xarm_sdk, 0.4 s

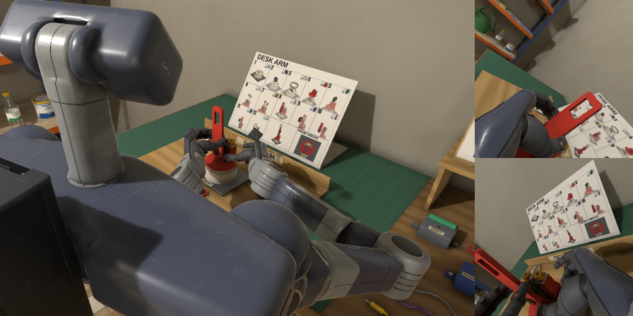R 558 49 122, 26 90 -35, 96 -28 -1, 48, tips 15 4 125, 15 90 126, 6 43 74, -10 40 66, -22 40 60. L 543 109 158, 95 -29 -11, -29 -96 2, 35, tips 15 -21 124, 24 -70 125, 7 -71 125, -10 -43 56, -22 -42 51. Base. Camera -221 -310 657, 76 35 -55, 43 -90 3
right.set_servo_cartesian([557.8, 49.0, 121.5, -178.4, -69.7, 72.0])
right.set_gripper_position(422)
right.move_thumb(15.1, 3.9, 124.6)
right.move_index(14.8, 89.9, 125.5)
right.move_middle(6.0, 43.3, 74.3)
right.move_ring(-10.1, 40.1, 66.1)
right.move_little(-21.6, 39.5, 59.7)
left.set_servo_cartesian([543.3, 109.1, 157.8, 172.1, -83.4, -9.2])
left.set_gripper_position(308)
left.move_thumb(15.1, -20.8, 124.4)
left.move_index(23.8, -70.3, 125.1)
left.move_middle(7.0, -70.8, 125.1)
left.move_ring(-10.5, -42.9, 55.9)
left.move_little(-22.0, -41.7, 50.6)
base.move(0.0, 0.0, 0.0)

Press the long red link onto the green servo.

right.set_servo_cartesian([567.0, 80.1, 110.0, -178.4, -69.7, 72.0])
right.set_gripper_position(418)
right.move_thumb(15.0, 4.2, 124.3)
right.move_index(14.9, 89.5, 125.3)
right.move_middle(6.0, 43.4, 74.3)
right.move_ring(-9.5, 40.1, 66.2)
right.move_little(-21.0, 39.8, 59.8)
left.set_servo_cartesian([546.2, 108.2, 157.2, 171.8, -83.4, -8.9])
left.set_gripper_position(176)
left.move_thumb(16.8, -38.8, 120.4)
left.move_index(22.9, -62.2, 123.2)
left.move_middle(6.5, -61.9, 122.2)
left.move_ring(-10.7, -43.2, 55.7)
left.move_little(-21.6, -41.7, 50.6)
